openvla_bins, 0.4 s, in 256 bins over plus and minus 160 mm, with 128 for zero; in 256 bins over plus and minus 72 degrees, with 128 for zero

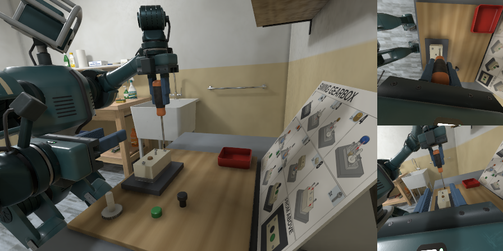R -157 19 376, 36 -27 89, 93 5 -36, 46. L -80 -73 550, 7 96 28, 84 9 -53, 29. Base. Camera 1159, -6 -96 -26

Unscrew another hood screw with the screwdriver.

128 128 128 128 128 128 107 129 128 127 133 213 151 2 128 128 128
